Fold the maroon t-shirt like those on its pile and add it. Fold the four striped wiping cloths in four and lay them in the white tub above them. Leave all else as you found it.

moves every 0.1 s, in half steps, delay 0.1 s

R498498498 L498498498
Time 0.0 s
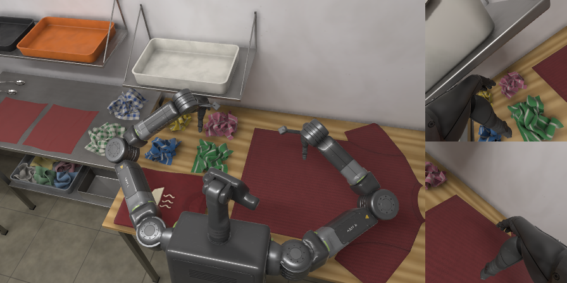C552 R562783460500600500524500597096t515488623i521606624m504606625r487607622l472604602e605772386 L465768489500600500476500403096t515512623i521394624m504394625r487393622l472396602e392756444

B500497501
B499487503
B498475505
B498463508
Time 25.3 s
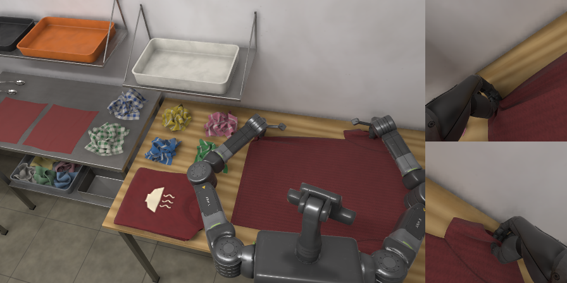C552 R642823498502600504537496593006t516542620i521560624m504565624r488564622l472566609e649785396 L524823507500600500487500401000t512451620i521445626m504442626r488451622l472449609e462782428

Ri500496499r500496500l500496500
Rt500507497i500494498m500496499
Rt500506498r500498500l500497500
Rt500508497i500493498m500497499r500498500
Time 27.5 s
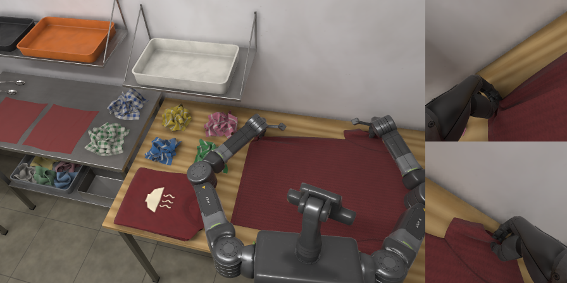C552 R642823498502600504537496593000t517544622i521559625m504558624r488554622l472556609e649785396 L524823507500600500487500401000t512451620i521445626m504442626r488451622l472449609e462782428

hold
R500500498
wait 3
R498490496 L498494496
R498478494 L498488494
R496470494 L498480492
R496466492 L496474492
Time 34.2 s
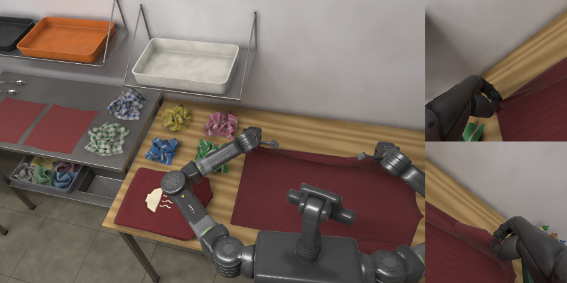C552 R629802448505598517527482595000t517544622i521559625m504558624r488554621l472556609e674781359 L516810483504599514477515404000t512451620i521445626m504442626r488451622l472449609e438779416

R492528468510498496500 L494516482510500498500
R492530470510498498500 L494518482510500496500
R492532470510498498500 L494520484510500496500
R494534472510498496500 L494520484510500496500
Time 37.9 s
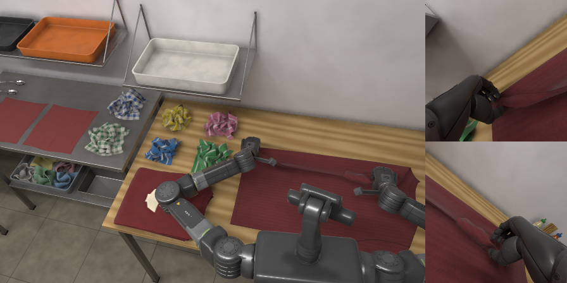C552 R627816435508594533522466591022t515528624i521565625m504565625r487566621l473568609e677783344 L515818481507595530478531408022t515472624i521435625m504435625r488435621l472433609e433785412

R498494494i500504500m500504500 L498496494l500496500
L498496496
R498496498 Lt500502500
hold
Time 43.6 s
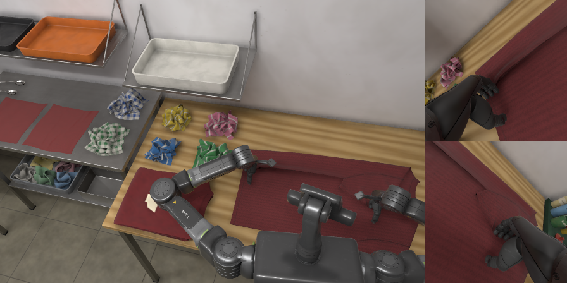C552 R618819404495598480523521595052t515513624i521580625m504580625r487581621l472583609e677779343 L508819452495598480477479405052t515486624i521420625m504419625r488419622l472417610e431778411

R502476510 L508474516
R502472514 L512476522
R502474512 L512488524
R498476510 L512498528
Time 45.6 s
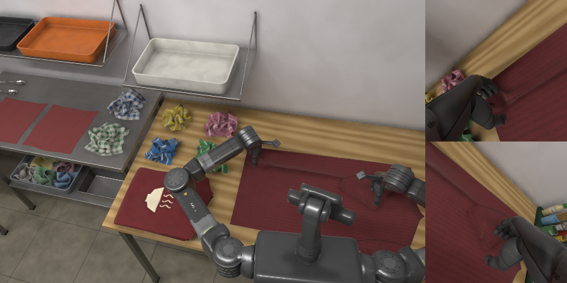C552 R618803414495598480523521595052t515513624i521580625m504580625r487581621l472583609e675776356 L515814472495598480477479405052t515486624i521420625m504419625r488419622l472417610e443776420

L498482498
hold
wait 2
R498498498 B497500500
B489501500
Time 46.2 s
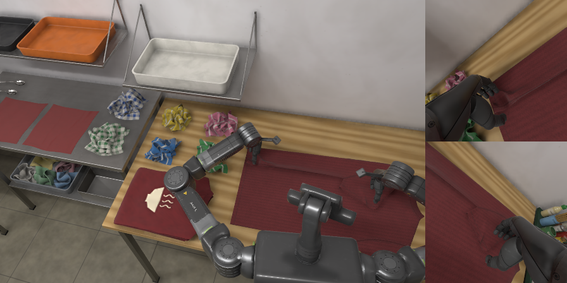C552 R618802414495598480523521595052t515513624i521580625m504580625r487581621l472583609e675776356 L515812471495598480477479405052t515486624i521420625m504419625r488419622l472417610e443775419

B477503500
B464504500
B453505500
B445505500
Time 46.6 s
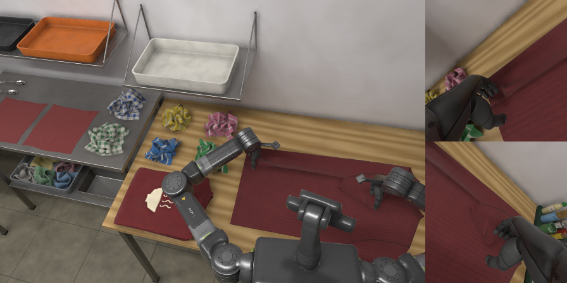C552 R615802404495598479523521595052t515513624i521580625m504580625r487581621l472583609e671776342 L512812461495598479477479405052t515486624i521420625m504419625r488419622l472417610e440775406

B439506499
B436506499
B435506500
B439506500
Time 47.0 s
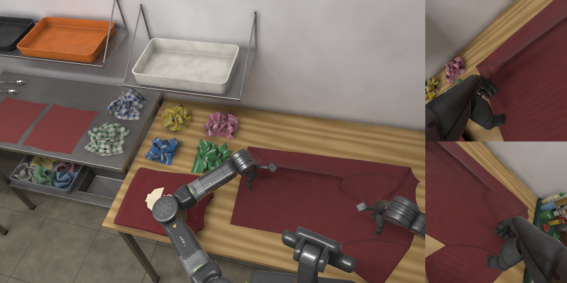C552 R609802377495598480523521595052t515513624i521580625m504580625r487581621l472583609e665776316 L506812434495598480477479405052t515486624i521420625m504419625r488419622l472417610e434775379

B443506500
B449505500
B458504500
B469503500
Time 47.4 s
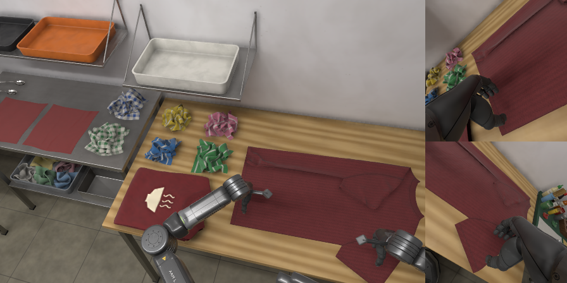C552 R603802354495598480523521595052t515513624i521580625m504580625r487581621l472583609e660776294 L500812411495598480477479405052t515486624i521420625m504419625r488419622l472417610e429775358

B481502500
B492501500
hold
hold
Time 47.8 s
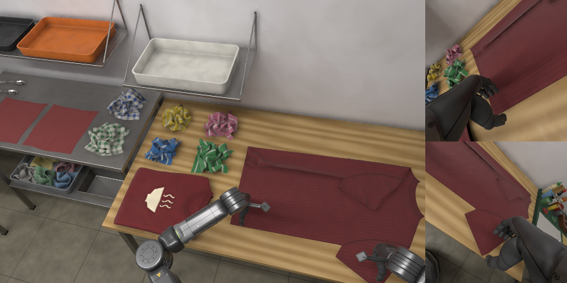C552 R601802347495598480523521595052t515513624i521580625m504580625r487581621l472583609e658776289 L499812404495598480477479405052t515486624i521420625m504419625r488419622l472417610e427775353

hold
hold
hold
hold
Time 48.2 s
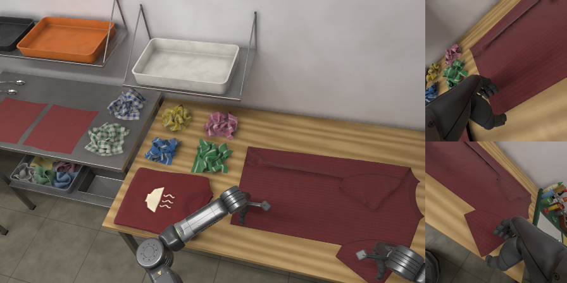C552 R602802347495598480523521595052t515513624i521580625m504580625r487581621l472583609e658776289 L499812405495598480477479405052t515486624i521420625m504419625r488419622l472417610e427775353

hold
hold
R500506500504500498500t500499500i500501500r500501500l500501500 L498500500504500498500
R502514502508502498500t500498500i500502500m500502500r500502500l500502500 L496504502508502498500
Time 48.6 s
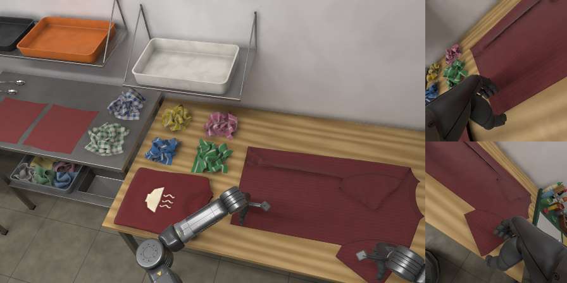C552 R602802348495598480523521595052t515513624i521580625m504580625r487581621l472583609e658776289 L499812405495598480477479405052t515486624i521420625m504419625r488419622l472417610e427775353

R506526504512502496500 L492508506512502496500
R508532506516504496500t500498500i500502500m500502500r500502500l500502500 L492512510514504496500
R510538508516504496500 L492514510516504494500
R510538508518504494500t500498500i500502500m500502500r500502500l500502500 L492512510518504494500
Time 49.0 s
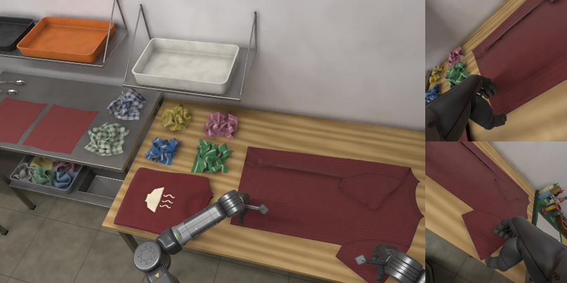C552 R603808349497599488525512596056t515511624i521582625m504582625r487583621l472585609e660778284 L498814407497599488475488404052t515486624i521420625m504419625r488419622l472417610e424778351

R508540510518504494500 L492514510518504494500
R508538510518504494500t500498500i500502500m500502500r500502500 L492512512518504496500
R508532508514502496500 L494512508514502496500
R506522504510502498500 L494506506510502496500
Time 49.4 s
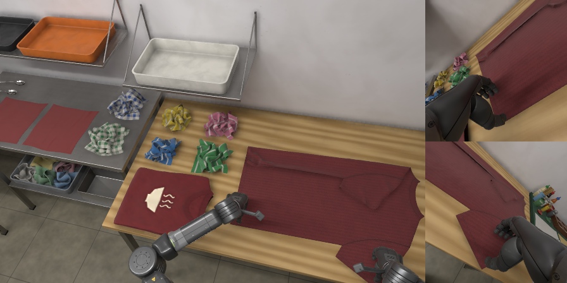C552 R605816352500600500528500596059t515510624i521584625m504584625r487585621l472587609e660780279 L496817409500600500472500404052t515486624i521420625m504419625r488419622l472417610e420781348

R502512500 L496502502506502498500
R500502500504500500500 L498500500
R500498500
hold
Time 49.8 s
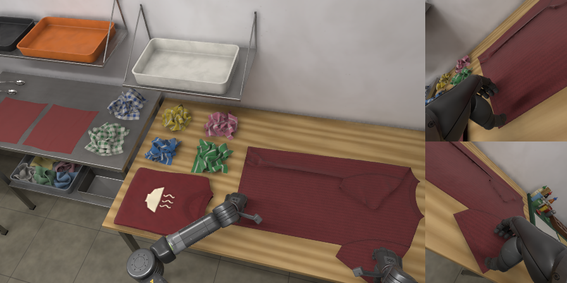C552 R606818353501600504528496596060t515509624i521584625m504584625r487585621l472587609e661780278 L496818410501600503471504404052t515486624i521420625m504419625r488419622l472417610e419781347

hold
R498510498498500500500 L498510496
R498520496 L498520496
R498524496498500500500 L498524496
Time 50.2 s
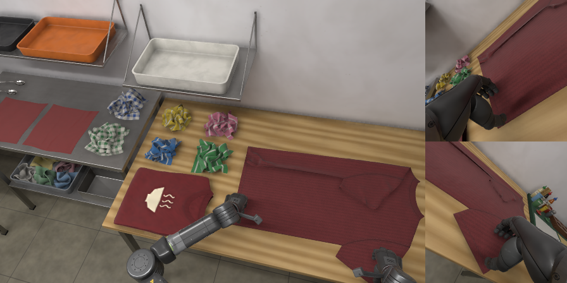C552 R606820352501600503528497596060t515509624i521584625m504584625r487585621l472587609e661781278 L496821410501600503471504404052t515486624i521420625m504419625r488419622l472417610e419782347

R500518498 L498518498
R500510498 L498512498
R500506500t500502500i500498500m500498500r500498500l500498500 L500506498t500499500i500502500m500502500r500502500l500502500
Rt500507500i500497500r500494500l500494500 L500504500t500495500m500501500r500506500l500506500
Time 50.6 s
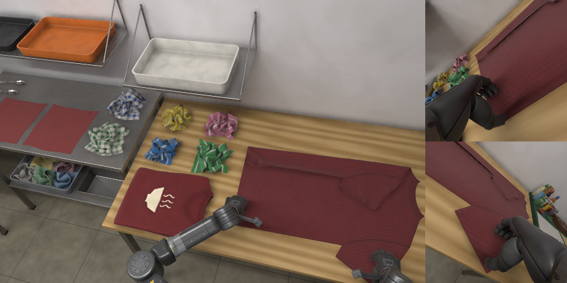C552 R606823352501600503528497596061t515509624i521584625m504584625r487585621l472586609e661781277 L496823410501600504471504404051t515486624i521420625m504420625r488420622l472418610e419783346

R500504502t501514500i499494500m500497500 L500504502t501490499i499504500m500502500
R502504504t501522497i499490499m500495499 L500504504t502482497i499508499m500504499
R502504506t502524497i500489499m500494499r500497500l500498500 L502504504t502478496i499511499m500506499r500502500l500502500
R502504506t501520496i500489499m500492499r500494500l500495500 L502502504t502482496i500510499m500507499r500503500l500503500
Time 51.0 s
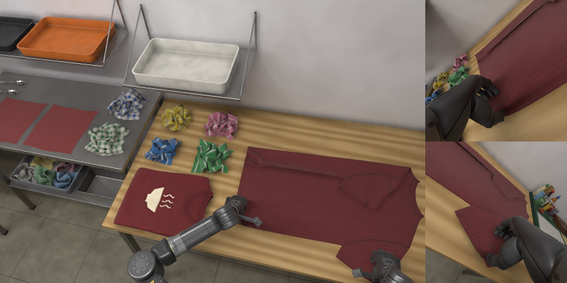C552 R606823353501600502528498596035t516527623i521574625m504579624r487579621l472581609e660782278 L496823410501600503471504404030t516470622i520428624m504424624r488425622l472423610e419784347

R500502504t501510498i500492499m500492500r500492500l500492500 L500502502t501489498i500509499m500507500r500505500l500505500
R500500502t500501500m500494500r500492500l500492500 L500500502t500496500m500506500r500506500l500506500
R500500502t499497501i500498500m500496500r500494500l500494500 Lt499501501r500506500l500506500
R500500502t499494502i500501500r500498500l500498500 L500500502t499504502i500501500r500505500l500505500
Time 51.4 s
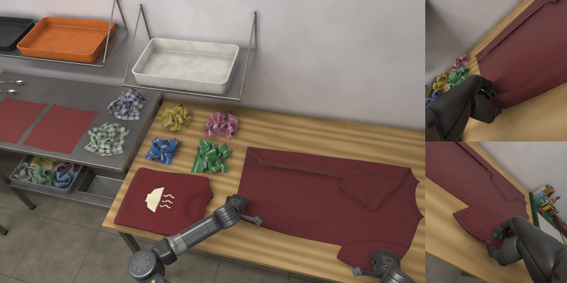C552 R606823354501600503528497596020t516535621i521567624m504572624r487570622l472572609e660782278 L496823411501600504471504404013t517461621i521435624m504431624r488432622l472430610e420784347

R500500502t499489503i500503501m500499501r500501500l501501500 L500500502t499505502r500504500l500504500
R500500504t499489503 L502500502t499505502i500500501m500501501r500503500l500503500
R500502504t499492502i500501501m500499501r500499500l500499500 L502500502t500503501
R500502504t500498501m500501500r500496500l500496500 L500500504t500496499i500503500m500502500r500502500l500502500
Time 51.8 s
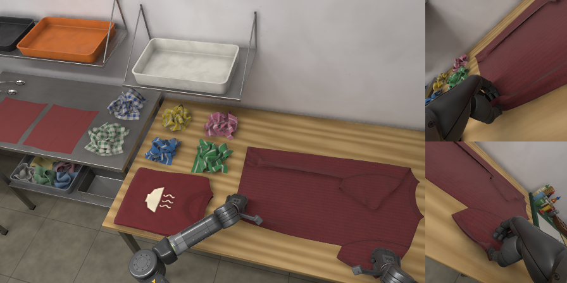C552 R607823356501600503528497596027t515528623i521570625m504570625r487570622l473572609e660782279 L497823412501600504471504404016t516466623i520436624m504433624r488436622l472434610e420784347

R500504502t500507499i500496500m500498500 L500502504t500496499m500502500r500502500l500502500
Rt501513497i500493499m500497499r500497500l500497500 Lt500498500i500501500
Rr500498500 Lt500502501i500499501r500502500l500502500
Rt501506499i500497499m500497500r500497500l500498500 Lt500504502m500499501
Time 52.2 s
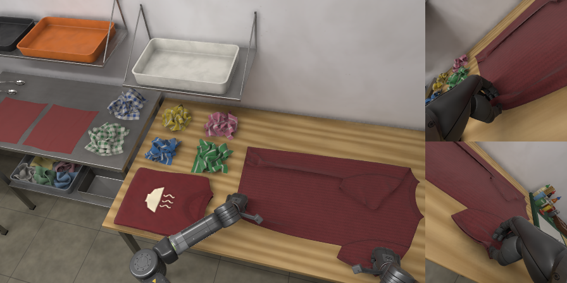C552 R607823356501600503528497596013t516538621i521564624m504568624r487566622l472568609e660782279 L497823413501600504471504404011t516463622i520439624m504436624r488438622l472436610e421784348

Rt500498501l500497500 Lt500504501
Rt499495502i500501501r500498500 Lr500501500l500501500
Rt499495502i500502501r500498500l500498500 Lt500503501m500500501r500502500l500502500
Rt499495502l500498500
Rr500498500 Lt500503501i500498501
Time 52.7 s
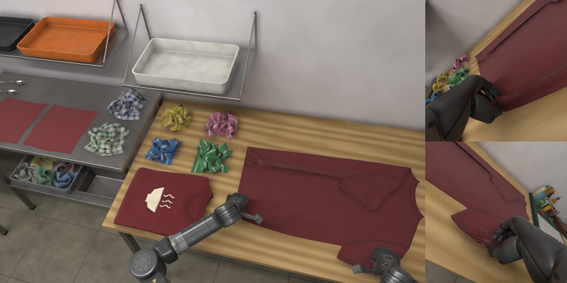C552 R607823356501600503528497596014t516536623i521564625m504566625r487562622l472564609e660782279 L497823413501600504471504404014t516466623i520438625m504436625r488441622l472439610e421784348

hold
R500502500t499495501r501500500 Lr500499500l500499500
R500502502t499494502r500503500l500502500 L500502500i501500500m500501500r500496500l501496500
R500502502t499496501m500501500r500501500l500501500 L500502502t500500501r500501500l501500500
R500502502t500502500i500499500m500499500r500499500l500499500 L500504504t500495499i500502499l500502500
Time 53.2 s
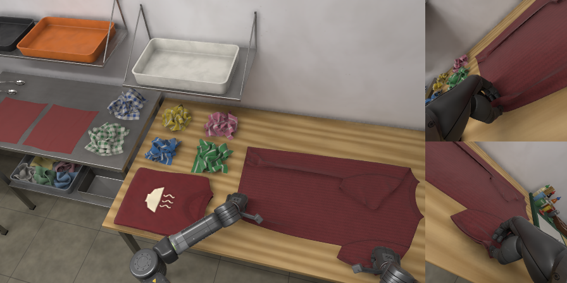C552 R607823357501600503528497596016t515534623i521565625m504566625r488563622l472565609e660782280 L497823413501600504471504404015t515468624i521438625m504437625r488439622l473436610e421784348

R502504502t501509498i500495499m500498500 L500504504t501488496i500506498m500502499
R502502504t502516495i500491498m500495499 L500504504t502481493i499509497m500505498r500502500l500502500
R502502506t502516494i500491497r500499500 L500502504
R500500504t501512495i500493498m500496499r500498500l500498500 L500500502
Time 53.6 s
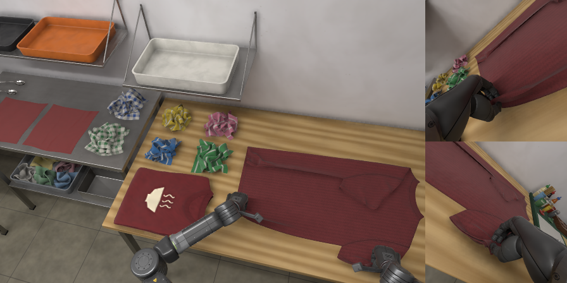C552 R607823358501600503528497596002t517544621i521559624m504562624r488561622l472563609e660783280 L497824414501600504471504404003t516459621i521442623m504440623r488442622l472440610e421784348

R500500502i500493498m500497499 L500500502i500506499
R500500504r500498500 L500500502l500501500
R500500504m500498500l500499500 L500500504t501488496i500507498m500503500r500501500
R500500504r500499500 L502502504i500507498l500502500
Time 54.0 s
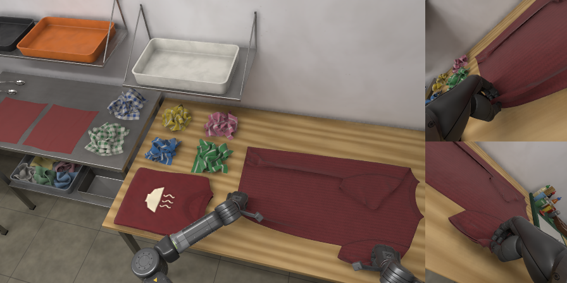C552 R608824359501600503528497596000t517545621i521559624m504560623r488559622l472561609e660783281 L497823415501600504471504404002t516459622i521443624m504440624r488443622l473441610e422784349

R500500504t500510496r500499500 Lt501487495m500504499r500502500
Ri499492498m500498500l500499500 Lt501486495i499508498l500502500
Rr500499500 Lm500504499r500502500
Rr500499500l500498500 Li499509497
Rt501511495i500491497m500498499r500498500 Lt502485494m500505499l500501500
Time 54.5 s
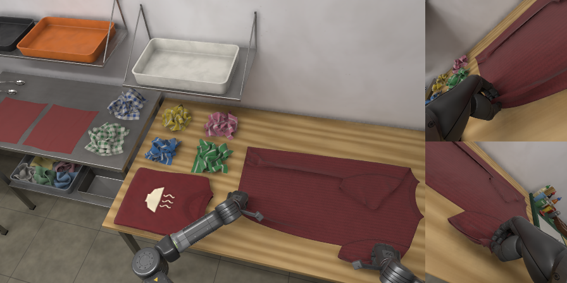C552 R608823359501600503528497596000t516545621i520559624m504558624r488557622l472559609e660783281 L498823415501600504471504404002t516459623i520443625m504442625r488445622l472443610e422784349

L498502500i500510497r500501500l500501500
R500492500 L498496502
R500480502 L500486502r500501500l500501500e502488502
R498470506 L500478504t501484493m501505498r500501500l500501500e502484504
R498464506t501511496 L500472504i499511496r500501500
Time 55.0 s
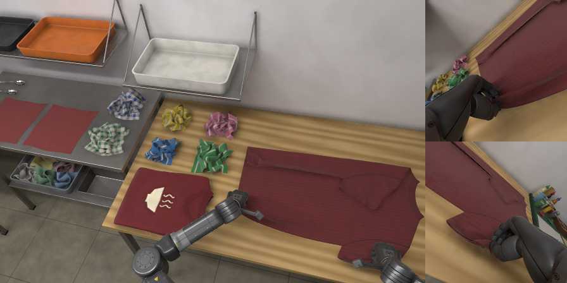C552 R608821360501600503528497596000t517545621i521559624m504558623r488556621l472559609e660782282 L498821416501600504471504404001t516459623i521443625m504443625r488446622l472444610e422782349

R498466504 L500472504l500501500
R500464504 L500470504
R500474502t501512495m500498500l501499500 L500478502
Ri499490497r500499500
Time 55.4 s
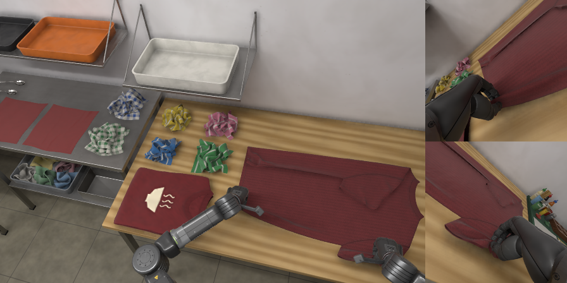C552 R608815361501600503528497596000t517545621i521559625m504558624r488556621l472558609e659781284 L498817417501600503471504404001t516459623i520443625m504443625r488447622l472445610e423780350

hold
Rm500498499l500499500
Rt501512495i500489496m501497499
hold
Rr500499500
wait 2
R502486506 L500496500
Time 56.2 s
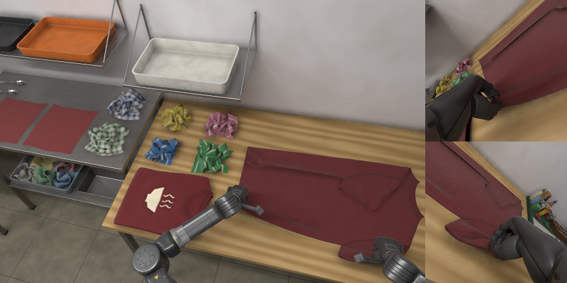C552 R608814361501600503528497596000t517545622i521559625m505557624r488554621l473557609e659781284 L498816417501600503471504404001t516459623i520443625m504443625r488447622l472445610e423780350

R504474514498500500500 L500492502
R506458526 L500488506498498500500
R508450534498498500500 L500486508496498500500
R509448540498498500500e489486540 L500484508496498500500
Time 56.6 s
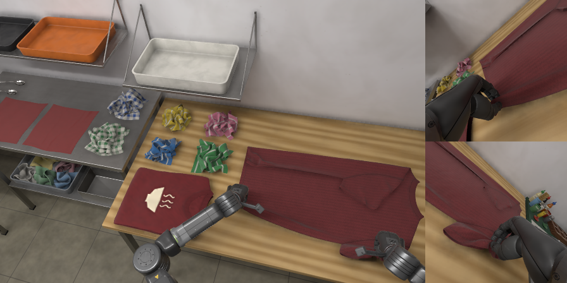C552 R609808366501600502528498596000t517545622i521559625m505557624r488554621l473557609e658781289 L498815418501600502472502404001t516459623i520443625m504443625r488447622l472445610e424779351

R511450542e489484538 L500484508
R511456544498498500500 L500486510498498502500r500501500
R511460546 L502488510496498502500
R513462550498498502500 L502490510496498502500
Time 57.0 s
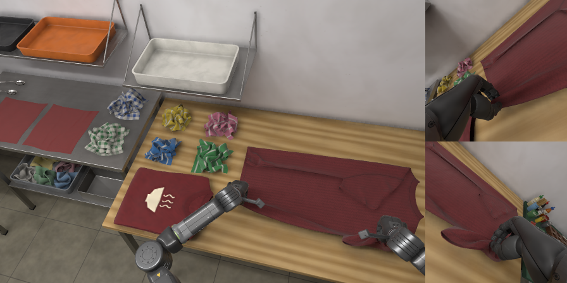C552 R611799375500600500526500596000t517545622i521559625m505557624r488554621l473557609e656778296 L498812420500600500473500404001t516459623i520443625m504443625r488447622l472445610e427778353

R513464552 L502490510496498500500
R513466556498498500500 L500488512496496500500
R513468556498496500500 L502488512
R515474558 L502490512498498502500
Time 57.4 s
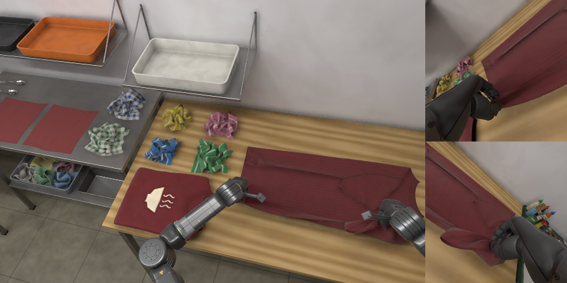C552 R614793386499600498525502597000t517545622i521559625m505557624r488554621l473557609e652776305 L499811423500600497475497403001t516459623i520443625m504443625r488448622l472445610e430777354

R515478558498498500500 L502492512496498502500
R513488558 L502494512496498502500
R513496558498498500500 L502498512496498502500
R513506558t500513494 L502500514494498502500
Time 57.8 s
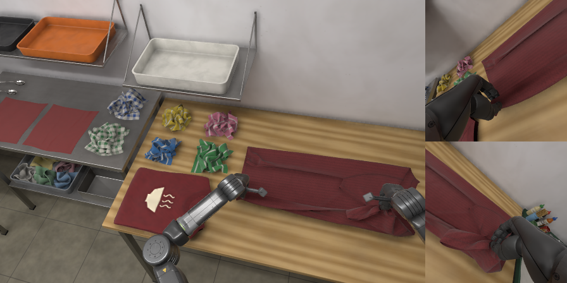C552 R617791398499600496524504597000t517545622i521559625m505557624r488554621l473557609e647774313 L499810426499600494476494403001t516459623i520443625m504443625r488448622l472445610e433776356

R515514558498500500500 L502502514
R515522556498500500500 L502504514494500500500
R513528556498500500500 L502506512494500500500
R513532554498500500500 L502508512494500502500
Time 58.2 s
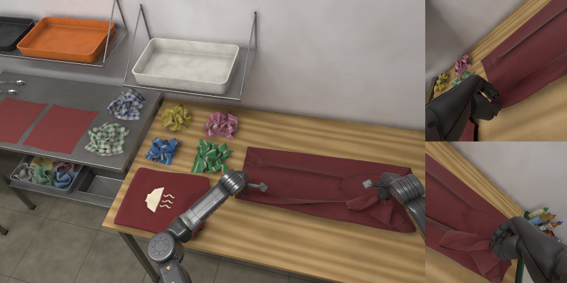C552 R620795410499600494523506597000t517545622i521559625m505557624r488554621l473557609e642775320 L500811428498599490476490403001t516459623i520443625m504443625r488448622l472445610e437775358

R511536552498500502500 L502508512494500502500
R511536548498502502500 L502510510494500502500
R511538546498500500500 L502510510494500502500
R511540542 L502514508494500502500
